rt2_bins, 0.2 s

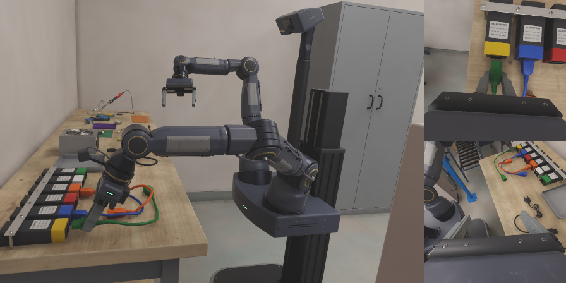R 421 -164 247, 14 72 -68, 97 -25 -7, 110. L 712 409 33, 47 0 -88, 0 -100 0, 25. Camera 633 1135 411, -26 -94 -23, -96 25 7

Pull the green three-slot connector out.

0 130 128 128 128 128 128 0 128 105 138 128 128 128 254
